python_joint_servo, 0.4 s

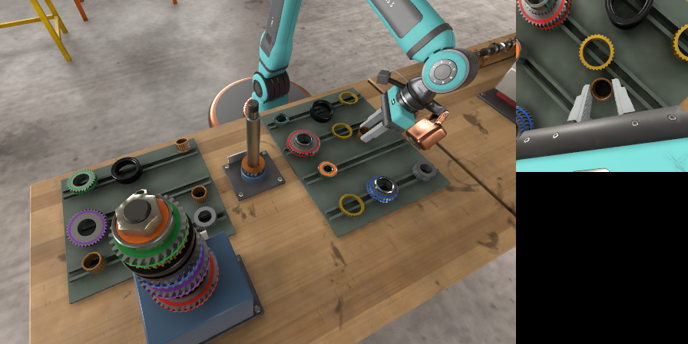R joints -11 5 104 -20 89 -45, 637 30 24, -23 -40 -89, -87 50 0, 33. Camera 1014 -424 559, -54 21 -82, 34 94 1
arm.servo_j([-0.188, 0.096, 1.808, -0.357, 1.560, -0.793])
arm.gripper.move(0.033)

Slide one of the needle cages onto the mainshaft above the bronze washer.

arm.servo_j([-0.153, 0.072, 1.714, -0.369, 1.657, -0.866])
arm.gripper.move(0.026)
